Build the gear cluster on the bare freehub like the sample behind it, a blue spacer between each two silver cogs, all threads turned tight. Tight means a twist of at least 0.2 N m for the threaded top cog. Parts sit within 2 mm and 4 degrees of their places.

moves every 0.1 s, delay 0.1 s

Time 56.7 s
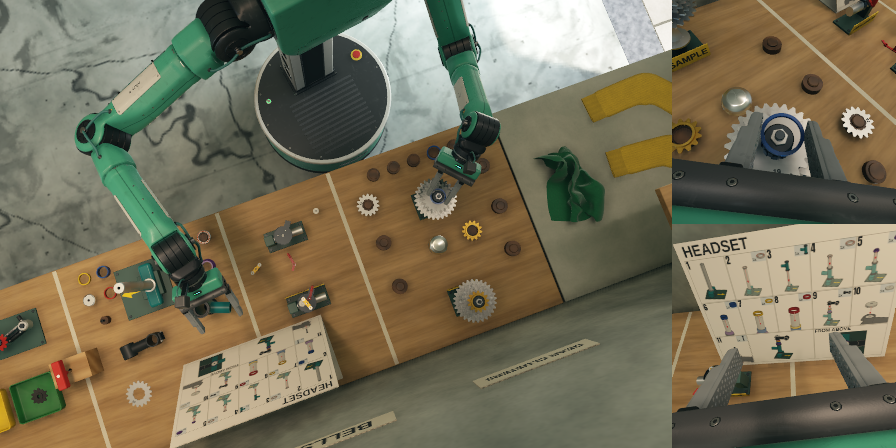C586 R430793212535559427410500457086e357790322 L565827292464562431411500546042e585848405

R496497499500501500500
hold
hold
R500499502
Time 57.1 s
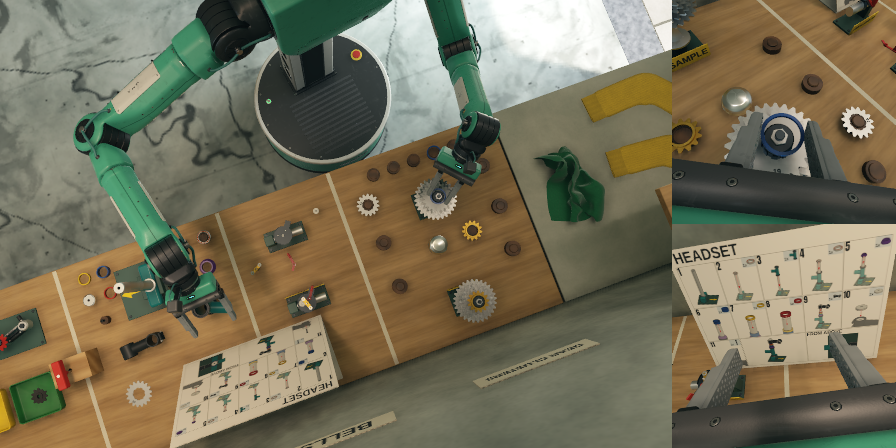C586 R428792210534559427409500458086e357789322 L565827292464562431411500546042e585848405

hold
L501499502
R501498503
hold
hold
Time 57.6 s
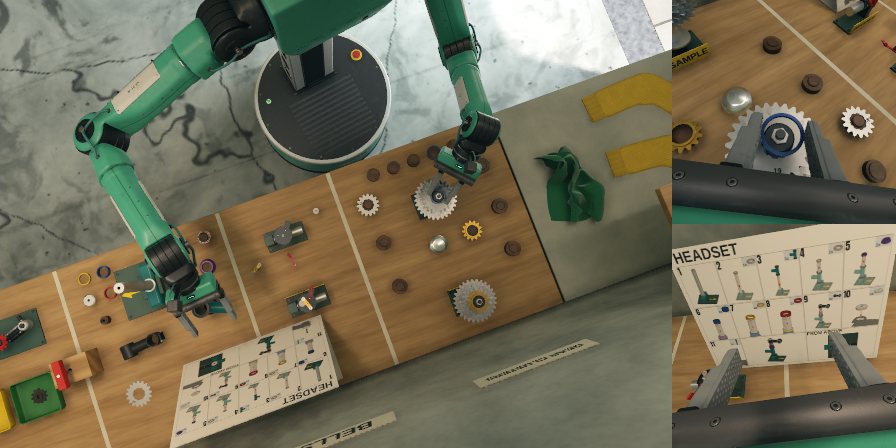C586 R428792211534559427409500458086e357789322 L565827292464562431411500546042e585848405

hold
L501502502
L502505502
L502507501
L502507501
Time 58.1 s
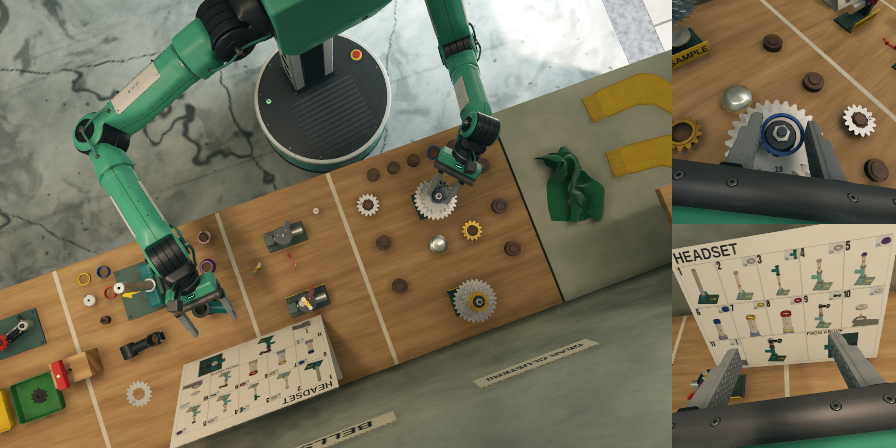C586 R428792211534559427409500458086e357789322 L565829293464562431411500546042e585848406

L501510501
L500511502
L500507502
hold
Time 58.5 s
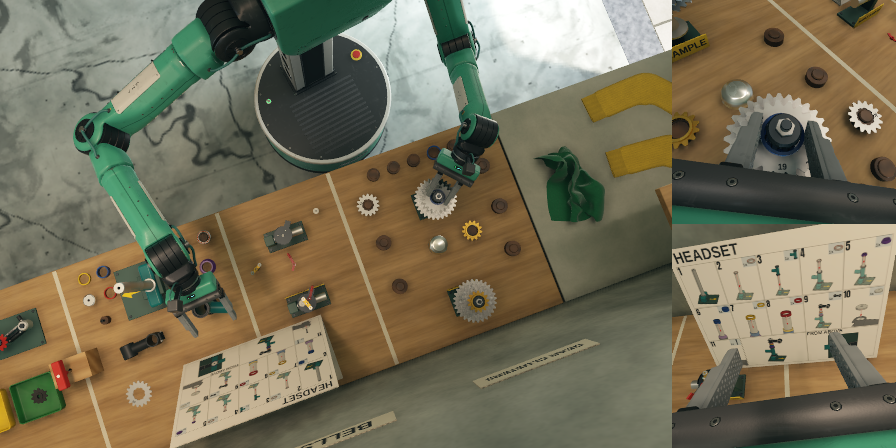C586 R428792211534559427409500458086e357789322 L565833293464562431411500546042e585849408

hold
L500499501500500500512
Le496500497
hold
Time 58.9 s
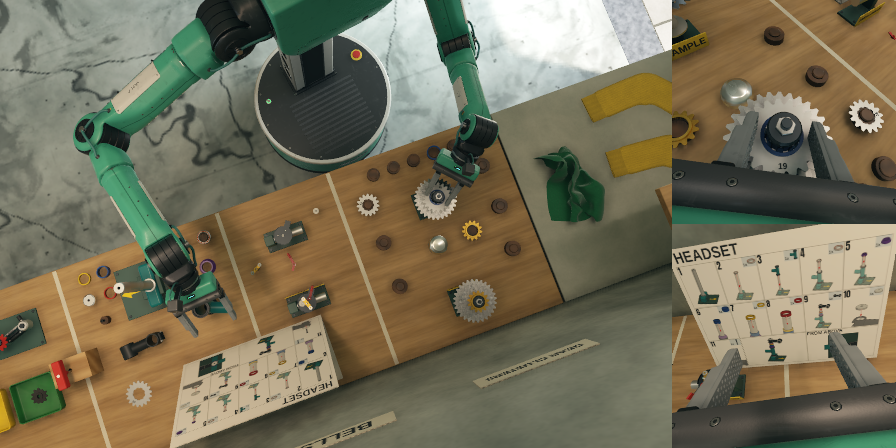C586 R428792211534559427409500458086e357789322 L565834293464562431411500546054e584850409

hold
L502499503
L506495511
L511490522
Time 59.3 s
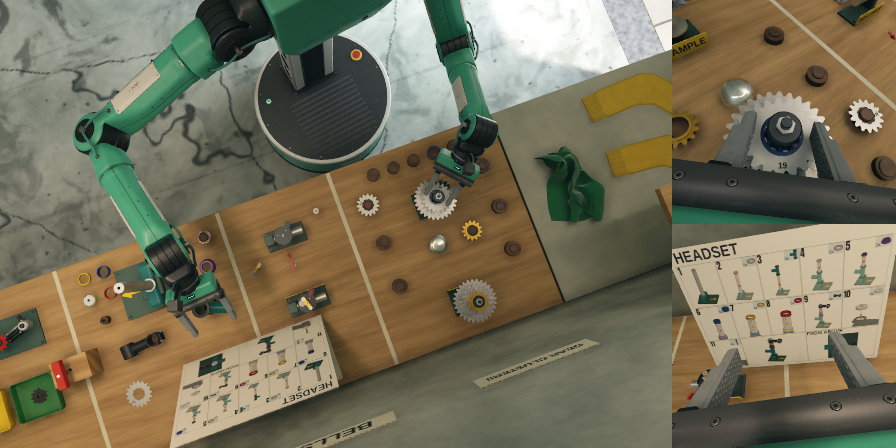C586 R428792211534559427409500458086e357789322 L566833293464562431411500546054e584850409

L516487534500499500500
L518487544500498500500e511503530
L514492550500497500500e506506539
L508499554500497500500e502507546
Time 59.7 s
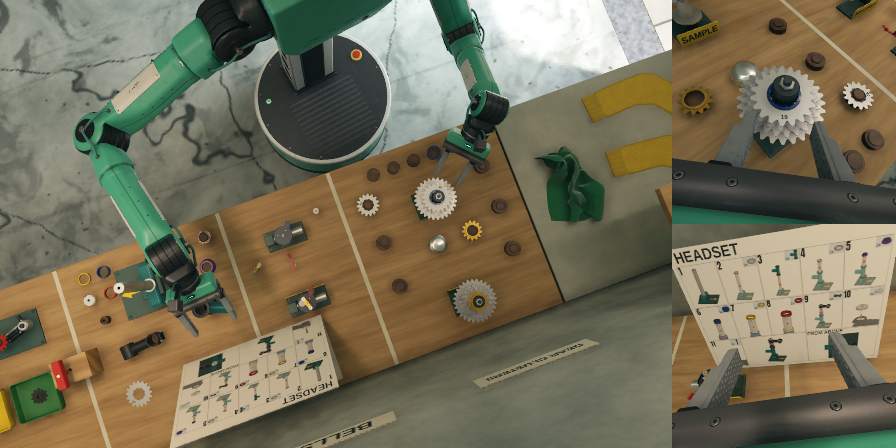C586 R428792211535559427409500458086e357789322 L572828309465562430410500544054e588851418

L501506554500497500500e497507552
L496510551e491507553
L495510542500499501500
L496508531
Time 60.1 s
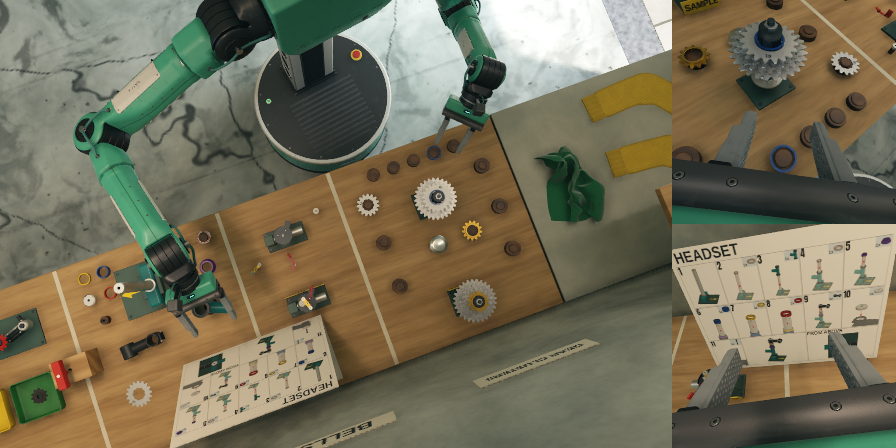C586 R428792211535559427409500458086e357789322 L572831330468562429409500541054e587854440

L498505517500499500500
hold
hold
hold
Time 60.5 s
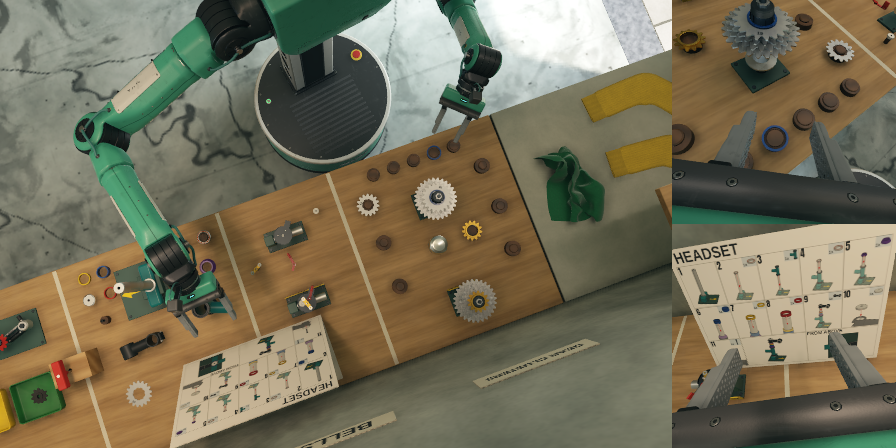C586 R428792211534559427409500458086e357789322 L571833336469562428408500540054e584854450

hold
B500494500
B499485500
B499473500
